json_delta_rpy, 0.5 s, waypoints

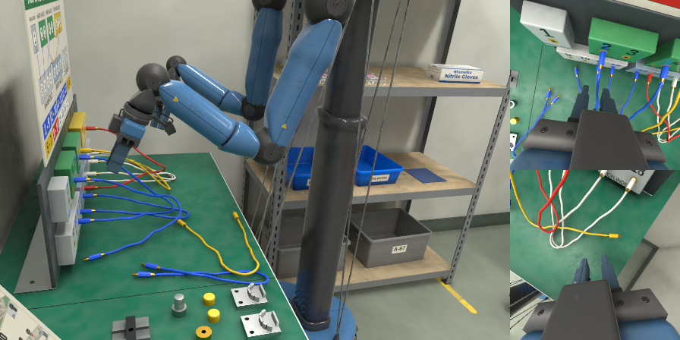R 424 -334 146, 34 30 -89, 67 -74 0, 24. L 564 180 212, 43 1 -90, 2 -100 0, 24. Base. Camera 528 1146 613, -29 -87 -39, -96 28 7

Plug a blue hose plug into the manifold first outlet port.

{"right": {"position": {"x": 0.1, "y": 0.4, "z": 0.2}}, "left": {"position": {"x": 22.7, "y": 52.5, "z": -72.1}, "rotation": {"roll": -0.3, "pitch": 0.2, "yaw": 14.6}, "grip": 0.32}, "base": {"forward": -0.2, "left": 0.0, "turn_left": 0.0}}
